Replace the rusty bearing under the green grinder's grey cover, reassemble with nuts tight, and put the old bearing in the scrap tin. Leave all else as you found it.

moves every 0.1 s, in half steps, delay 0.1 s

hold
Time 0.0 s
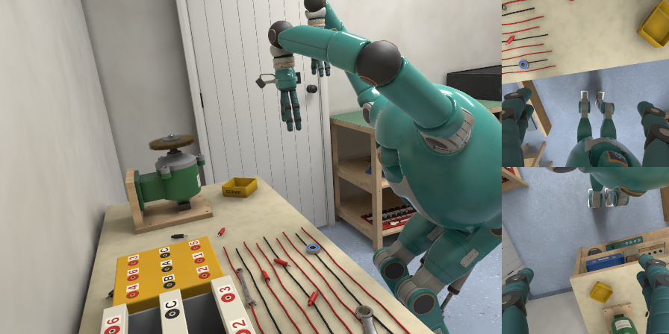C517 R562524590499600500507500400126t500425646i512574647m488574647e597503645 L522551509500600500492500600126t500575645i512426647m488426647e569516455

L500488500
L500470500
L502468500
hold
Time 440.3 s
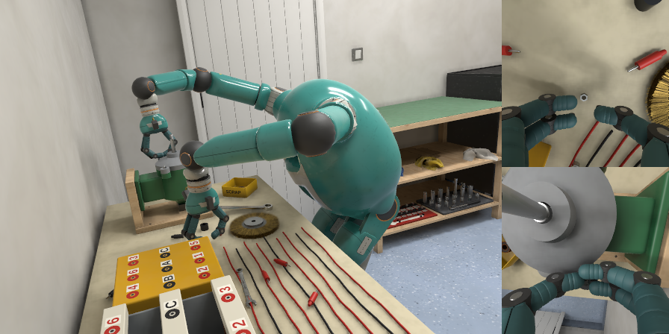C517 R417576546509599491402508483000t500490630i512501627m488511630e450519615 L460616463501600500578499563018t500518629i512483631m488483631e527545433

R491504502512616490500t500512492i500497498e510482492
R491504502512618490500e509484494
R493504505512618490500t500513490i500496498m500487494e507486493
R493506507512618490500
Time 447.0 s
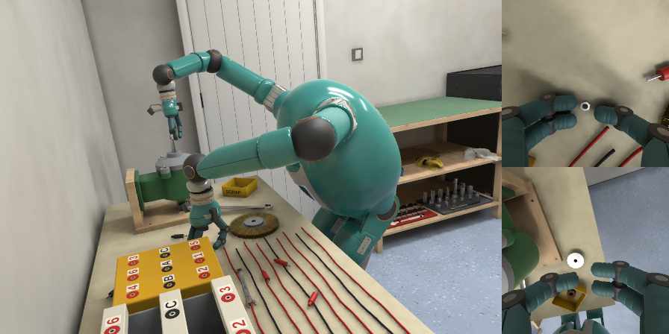C517 R426569584503600498492502600013t500484630i512514631m488514631e462506648 L461624462500600500569500573018t500518629i512483630m488483630e527548433

R530500600502482502500
R518500563 Lt500500501
hold
hold
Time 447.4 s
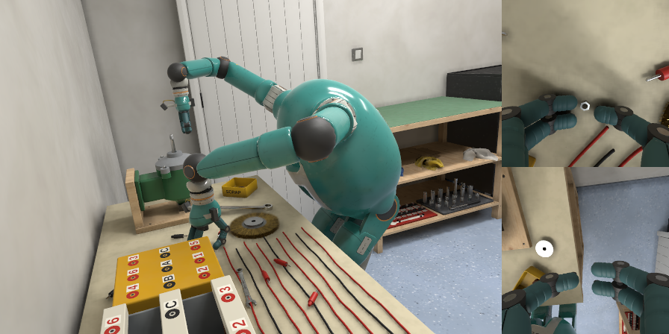C517 R432569604500600499479501598013t500484630i512514631m488514631e469513668 L461624463500600500569500573018t500518629i512483630m488483630e527548433

R498500498
Lm500499501
hold
hold
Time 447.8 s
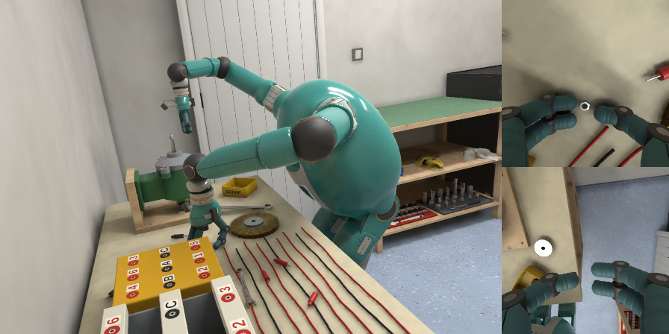C517 R432569604500600500479500598013t500484630i512514631m488514631e469513667 L461624463500600500569500573017t500518629i512483630m488483630e527548433

L500504500
hold
hold
Lt500495500i500505500m500505500
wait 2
Lt500497500i500505500m500505500
L500504500t500497500i500504500m500504500
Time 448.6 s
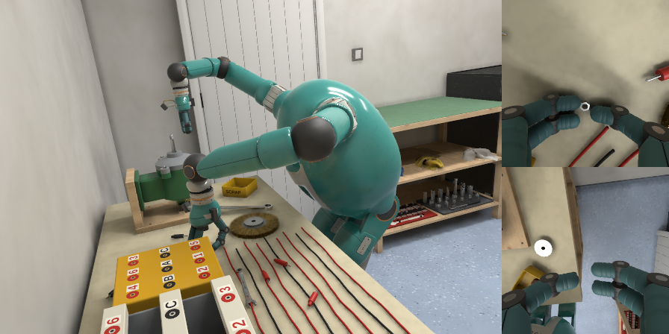C517 R432569604500600500479500598013t500484630i512514631m488514631e469513667 L461624463500600500569500573009t500514629i512487630m488487630e527548433

Li500504501m500504501
Lt500497501i500504501m500504501
Lt500502500i500499500m500504500
Lt500500499i500501500m500500499
